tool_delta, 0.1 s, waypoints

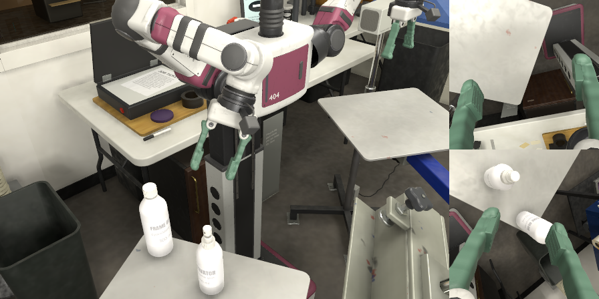R -36 454 597, -35 89 -29, -93 -36 3, 54. L 475 413 1066, 0 100 0, -76 0 -65, 100. Camera 735, -2 57 82, 100 3 0

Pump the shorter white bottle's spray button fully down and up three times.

R498500499501500500546 L500500500
